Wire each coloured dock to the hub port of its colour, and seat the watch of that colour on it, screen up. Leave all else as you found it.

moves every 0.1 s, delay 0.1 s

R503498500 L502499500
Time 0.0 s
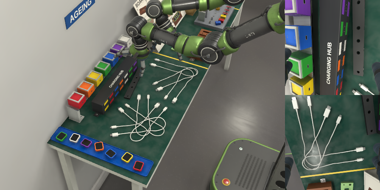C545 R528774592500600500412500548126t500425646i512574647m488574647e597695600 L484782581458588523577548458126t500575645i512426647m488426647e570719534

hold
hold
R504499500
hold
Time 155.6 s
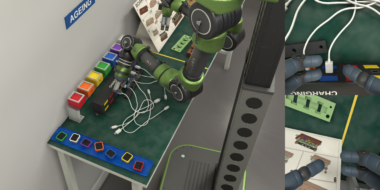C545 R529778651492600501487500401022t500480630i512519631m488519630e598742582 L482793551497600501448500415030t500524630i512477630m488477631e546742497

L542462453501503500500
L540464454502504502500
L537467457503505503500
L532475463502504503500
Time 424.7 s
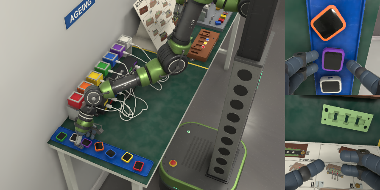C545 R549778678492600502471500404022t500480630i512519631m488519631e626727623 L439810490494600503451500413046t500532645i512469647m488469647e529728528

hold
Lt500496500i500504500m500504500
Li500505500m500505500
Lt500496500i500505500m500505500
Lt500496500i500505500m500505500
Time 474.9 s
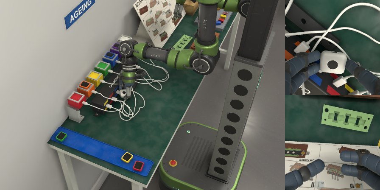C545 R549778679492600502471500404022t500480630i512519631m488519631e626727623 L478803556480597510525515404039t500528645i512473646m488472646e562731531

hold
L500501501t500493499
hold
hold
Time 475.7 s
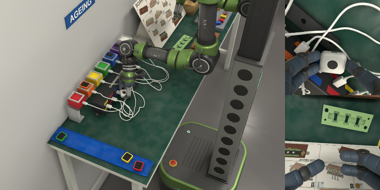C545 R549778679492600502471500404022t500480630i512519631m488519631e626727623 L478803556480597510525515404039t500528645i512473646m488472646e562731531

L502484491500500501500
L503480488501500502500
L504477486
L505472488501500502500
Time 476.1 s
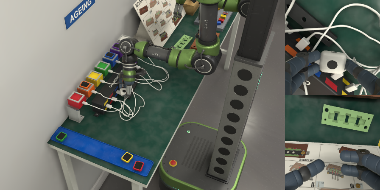C545 R549778679492600502471500404022t500480630i512519631m488519631e626727623 L479797553479597510525516404039t500528645i512473647m488472646e566730530

L506468491501500502500
L507463497501500503500
L509463502
L507473503501500502500
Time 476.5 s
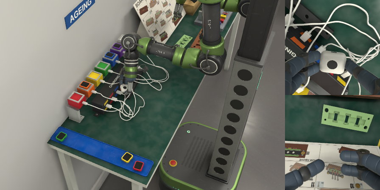C545 R549777679492600502471500404022t500480630i512519631m488519631e626727623 L481787551476596512524518405039t500528645i512473647m488472646e570729528

L504485502
hold
hold
hold
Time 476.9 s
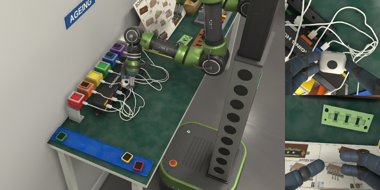C545 R549777679492600502471500404022t500480630i512519631m488519631e626727623 L482781551475596512524519405039t500528645i512473647m488472646e571729528

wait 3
L500500500
hold
hold
Rt500498502i500502502m500502502 L501500499
Rt500486512i500513511m500513511
Rt500466518i500534517m500533517
Rt500453514i500543514m500543514
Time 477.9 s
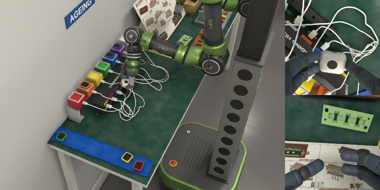C545 R549778679492600502471500404035t500473636i512525637m488526637e626727623 L482781551475596512524519405039t500528645i512473647m488472646e571729528

Rt500459505i500539506m500539506
hold
Rt500489498i500514498m500514498
hold
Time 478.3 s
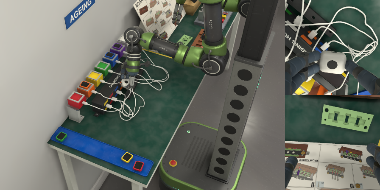C545 R549778679492600502471500404123t500428646i512568648m488568648e626727623 L482781551475596512524519405039t500528645i512473647m488472646e571729528

hold
R497495493498497501500t500509500i500491500m500491500 L502497502503501496500
R493491487496493502500t500512500i500488500m500488500 L503494504507502493500
R489486480493490504500t500511500i500489500m500489500 L505491505511503490500
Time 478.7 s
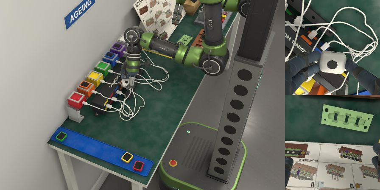C545 R549777678492600501473499404122t500429646i512568647m488568647e626726623 L482781552477596514524519405039t500528645i512473647m488472646e570729529

R487484477492488505500t500510499i500490499m500490499 L506490506513504489500
R485483474491487505500t500511500i500489500m500489500 L507489507515506490500
R484482472491486506500t500511500i500489500m500489500 L507489507517507492500
R482481470490485506500t500512500i500488500m500488500 L508489508519507493500
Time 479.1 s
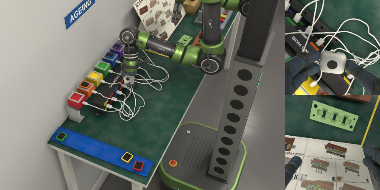C545 R544772670487599491486489402094t500443646i512554647m488554647e627726624 L484778554490595529522531408039t500528645i512473647m488472646e569730531

R481481468490484507500t500511500i500489500m500489500 L509488509520506494500
R480480466489482508500t500511500i500489500m500489500 L509487510521506495500
R479481464489481508500t500512500i500488500m500488500 L510487510523505496500
R478481463489481509500t500512500i500488500m500488500 L510487511524504496500
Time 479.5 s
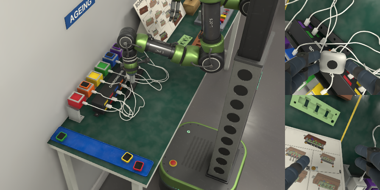C545 R537765659483596477507478403068t500456646i512542647m488542647e627727626 L487774558499586551518550416039t500528645i512473647m488472646e569730534

R477482461489481509500t500501500i500499500m500499500 L510488511526502496500
R477482461488481509500t500506499i500495499m500495499 L509488512527501497500
R476483460488481510500t500501500i500499500m500499500 L509489512528499497500
R476484460488481510500t500507499i500494499m500494499 L509489513528498496500
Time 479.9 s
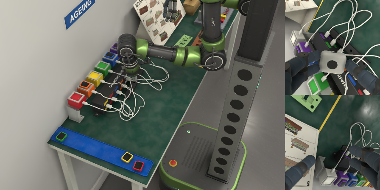C545 R529759645481590461530468410054t500464645i512535647m488535646e624728628 L490770562504567574519572434039t500528645i512473647m488472646e571729537

R476486459488481511500t500503500i500497500m500497500 L509489513529497496500
R476487459488481511500t500504500m500497500 L508490514530496495500
R476488460489481512500t500508498i500494499m500494499 L508490514530496495500
R477490460489482512500t500500501i500500501m500500501 L508491514530495494500
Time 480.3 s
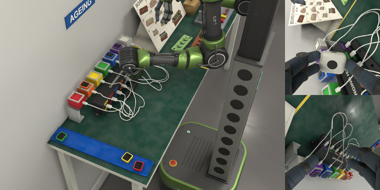C545 R521755631481581445553462424045t500469645i512531646m488531646e621729631 L493766568503539592525589462039t500528645i512473647m488472646e571729540

R477491461489483512500t500498500i500501500m500501500 L508492514530496493500
R477492462489484511500t500496501 L508493515530497493500
R478493463489485511500i500501500 L507493515530498493500
R478494464490486511500 L506494514530499493500
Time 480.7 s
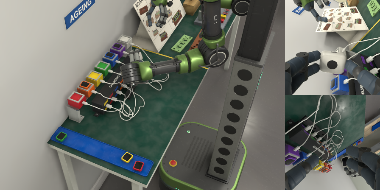C545 R512751617483570431573462444045t500468645i512531646m488531646e616730633 L496762574501500600534594499039t500528645i512473647m488472646e571729541

R479496465490487511500 L505495514529500493500
R480497467490488510500 L505495513528501494500
R482498469491489510500 L505495513527502495500
R483498471492490509500 L504496512526502497500
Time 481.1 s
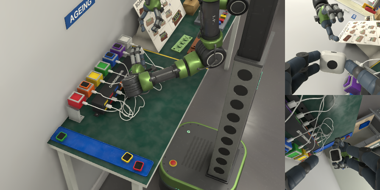C545 R505750605487560421585466460045t500468645i512531647m488531646e611730634 L497759578500468595541586529038t500528645i512473647m488472646e567730539

R485499473492491509500 L503497512524501498500
R486499476493492508500 L504497511520498500500
R489500479494493506500 L504497510516495501500
R493500486496495504500 L504498506510495501500
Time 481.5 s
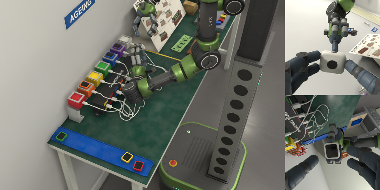C545 R500750597490553416591470470045t500468645i512531647m488531646e606731635 L497758581500447585542577548038t500528645i512473647m488472646e564730537

L503499503
hold
hold
hold
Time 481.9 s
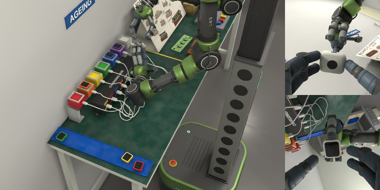C545 R499750595491551414592472474045t500468645i512531647m488531646e605731635 L498758582497441581540574555038t500528645i512473647m488472646e564730537

hold
R500505493
R500509486
R500511482
R500510482
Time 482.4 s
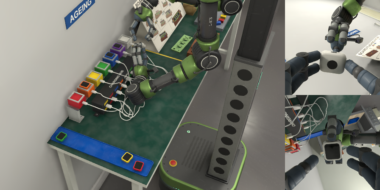C545 R498752591491551414592472474045t500468645i512531647m488531646e605731635 L498758582497441581540574555038t500528645i512473647m488472646e564730537

R500508486
R500506490
hold
hold
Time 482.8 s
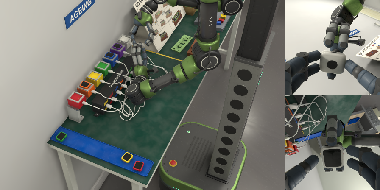C545 R498754587491551414592472474045t500468645i512531647m488531646e605731636 L498758582497441581540574555038t500528645i512473647m488472646e564730537

hold
Rt500504500i500496500m500496500
Rt500505500i500495500
Ri500495500m500496500
Rt500505500i500495500m500496500
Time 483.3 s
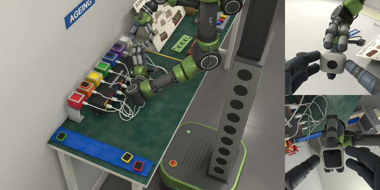C545 R498754587491551414592472474038t500472645i512527646m488528646e605731636 L498758582497441581540574555038t500528645i512473647m488472646e564730537

Rt500505500i500495500m500496500
Rt500505500i500499500m500496500
Rt500501500m500501500
Rt500503499i500497499m500498500
Rt500505498i500494499m500496499
hold
Rt500506499
hold
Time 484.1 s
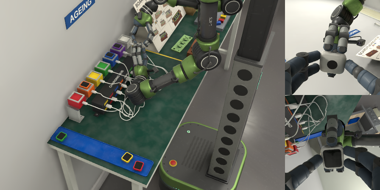C545 R498754587491551414592472474033t500475645i512525647m488525646e605731636 L498758582497441581540574555038t500528645i512473647m488472646e564730537

hold
hold
hold
R502499499
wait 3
Lt500496499i500504499m500503499
Lt500501500i500501500m500501500
R501499499 Lt500502500i500498500m500498500
Lt500503500i500497500m500497500
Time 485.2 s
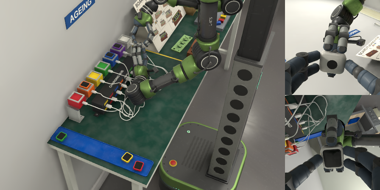C545 R498754587491551414592472474032t500475646i512525647m488525646e605731636 L498758582497441581540574555040t500529645i512472647m488472646e564730537

Lt500504500i500496500m500496500
Li500496500m500496500
Lt500503500m500498500
hold
L501501498
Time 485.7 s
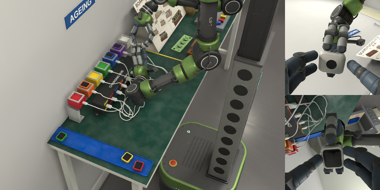C545 R498754587491551414592472474032t500475646i512525647m488525646e605731636 L498758582497441581540574555049t500533645i512467647m488467646e564730537

L501503495
L501505491
L502507485
L502507485
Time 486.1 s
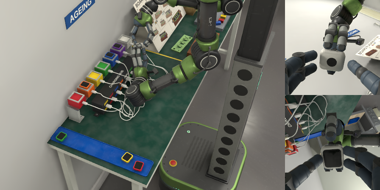C545 R498754587491551414592472474032t500475646i512525647m488525646e605731636 L498759580497442581540574555049t500534645i512467647m488467646e563731537

hold
hold
hold
hold
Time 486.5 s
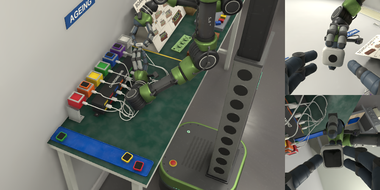C545 R498754587491551414592472474032t500475646i512525647m488525646e605731636 L498760577497441581540574555049t500534645i512467647m488467646e562731538

hold
hold
hold
L502499500
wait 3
R502497504 L499500492492497500500i500501499
R502496508501501498500 L497500484484494499500t500497500i500503499m500503500
R500496513502502494500 L496500476476491498500t500499500i500502500m500502500
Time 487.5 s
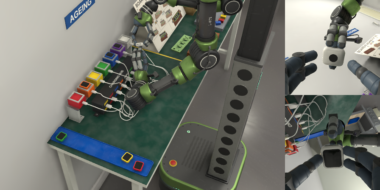C545 R498754588491551414592471474032t500475646i512525647m488525646e605731636 L497761575495447585539577550049t500533645i512468646m488468646e564730539

R498498515504504489500 L496501472472489498500t500497500i500502500m500502500
R496500517506506486500 L495501469470487499500t500500501i500500501
R494502518507507484500 L493502467468487500500t500500501
R493504520508508482500 L493503464467488500500t500501500
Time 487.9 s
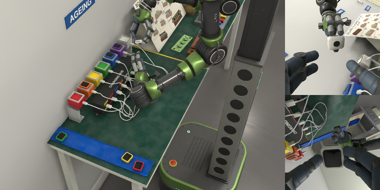C545 R497754593494557418586461467032t500475646i512525647m488525646e600731635 L495762566482479596535590527046t500532646i512469647m488469646e571729545

R492506521509510481500 L493504462467490499500
R491507521510512481500 L493505459466492498500
R490508521511513481500 L494505458466493497500
R490508522512515481500 L495506456465494496500
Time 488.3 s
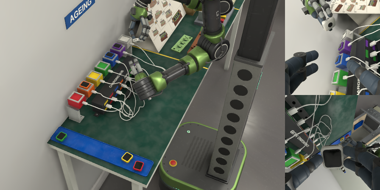C545 R494756601498566425570448452032t500475646i512525647m488525646e592731635 L492765553472517594535593494046t500532645i512469647m488469646e572728549

R490509523514517481500 L496507454466495495500
R490509523515519481500 L496508453466495493500
R489509523515520482500 L497509452466495492500
R489509523516521484500 L497510452467495490500
